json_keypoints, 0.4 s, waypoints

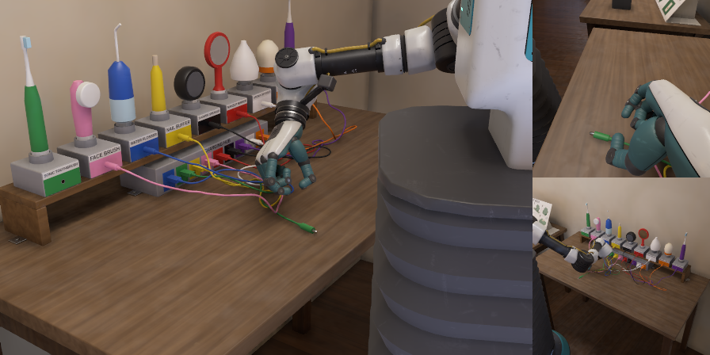R 286 -377 63, -39 34 -86, 66 76 1, 13, tips 18 27 106, 18 67 108, 6 44 74, -10 40 66, -21 40 60. Base. Camera 163 694 533, 15 -91 -38, -99 -16 -1
{"arm": {"points": [332.8, -418.4, 165.3, 275.4, -389.9, 62.5, 297.2, -364.8, 62.7], "thumb": [17.9, 27.0, 106.1], "index": [17.6, 66.7, 107.9], "middle": [6.4, 43.8, 74.0], "ring": [-9.9, 39.9, 66.2], "little": [-21.2, 39.5, 59.7]}, "base": [0.0, 0.0, 0.000]}

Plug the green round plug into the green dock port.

{"arm": {"points": [335.9, -414.6, 137.4, 277.4, -388.5, 34.6, 298.0, -362.5, 34.8], "thumb": [17.8, 26.8, 106.1], "index": [17.5, 66.3, 107.2], "middle": [6.4, 43.8, 74.1], "ring": [-10.0, 39.8, 66.1], "little": [-21.7, 39.6, 59.3]}}
